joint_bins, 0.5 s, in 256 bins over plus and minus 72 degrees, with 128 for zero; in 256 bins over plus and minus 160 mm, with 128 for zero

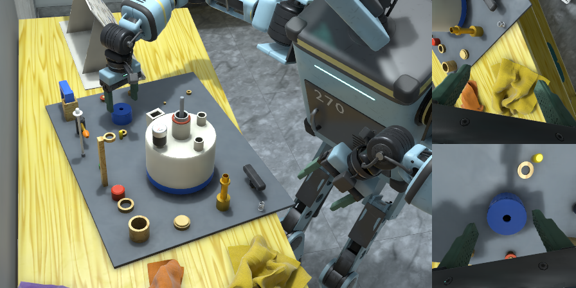R joints 131 90 -119 101 -92 78 -81, 389 -553 893, 0 1 -100, 100 4 0, 77. L joints 111 58 -78 143 89 -66 106, 343 112 1031, 16 -50 -85, -27 81 -53, 90. Torso joints 434. Base. Camera 1127 541 1911, -54 -52 -67, -73 68 6

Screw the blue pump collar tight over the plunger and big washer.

121 124 125 124 127 118 128 177 128 128 128 128 128 128 128 209 128 128 128 128
